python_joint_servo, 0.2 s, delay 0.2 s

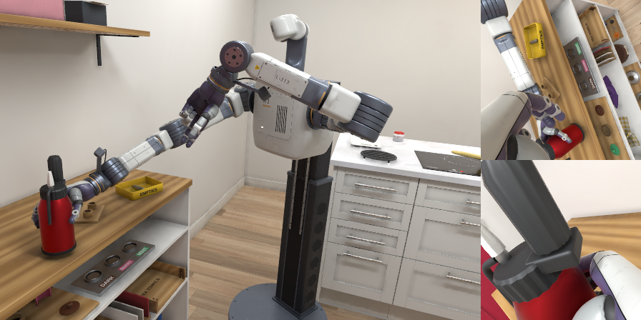R joints 67 10 -72 38 16 -13 125, 865 -56 104, 52 74 -42, 82 -57 2, 70, tips 15 5 124, 20 89 126, 3 91 125, -13 92 122, -28 89 109. L joints 101 45 -76 94 102 -78 -81, 601 166 338, 67 7 -74, 37 83 41, 80, tips 15 1 124, 24 -94 126, 6 -94 125, -10 -40 66, -22 -39 60. Torso joints 725. Base. Camera 1064 876 546, -64 -71 -29, -76 65 6
right.servo_j([1.161, 0.178, -1.254, 0.655, 0.287, -0.232, 2.184])
right.gripper.move(0.070)
right.move_thumb(0.015, 0.005, 0.124)
right.move_index(0.020, 0.089, 0.126)
right.move_middle(0.003, 0.091, 0.125)
right.move_ring(-0.013, 0.092, 0.122)
right.move_little(-0.028, 0.089, 0.109)
left.servo_j([1.763, 0.791, -1.332, 1.647, 1.776, -1.353, -1.413])
left.gripper.move(0.080)
left.move_thumb(0.015, 0.001, 0.124)
left.move_index(0.024, -0.094, 0.126)
left.move_middle(0.006, -0.094, 0.125)
left.move_ring(-0.010, -0.040, 0.066)
left.move_little(-0.022, -0.039, 0.060)
torso.move(0.725)
base.move(0.000, 0.000, 0.000)

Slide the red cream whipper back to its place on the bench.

right.servo_j([1.150, 0.156, -1.242, 0.613, 0.259, -0.213, 2.192])
right.gripper.move(0.055)
right.move_thumb(0.018, 0.043, 0.118)
right.move_index(0.021, 0.071, 0.126)
right.move_middle(0.004, 0.079, 0.124)
right.move_ring(-0.013, 0.084, 0.122)
right.move_little(-0.029, 0.089, 0.110)
left.servo_j([1.763, 0.795, -1.331, 1.653, 1.776, -1.352, -1.411])
left.move_index(0.024, -0.095, 0.126)
left.move_little(-0.021, -0.039, 0.060)
